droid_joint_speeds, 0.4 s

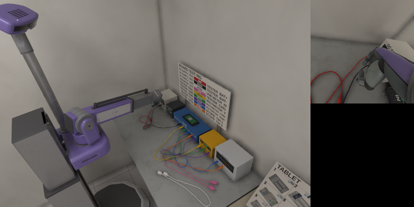R joints -16 74 174 37 -61 -46, 650 298 70, -29 11 -95, 58 81 -8, 4, tips 17 31 104, 18 64 105, 6 36 86, -8 31 78, -18 32 70. Torso joints 697. Base. Camera 27 -977 1098, 38 73 -57, 84 -53 -12

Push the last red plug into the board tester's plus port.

[0.01, 0.03, 0.091, 0.00, -0.76, -1.08, 0.96, 0.000, 0.000, 0.000, 0.000, 0.000, 0.000, 0.000, 0.000, 0.000, 0.000, 0.000, 0.000, 0.000, 0.000, 0.000, 0.000, 0.000, 0.000, 0.000]
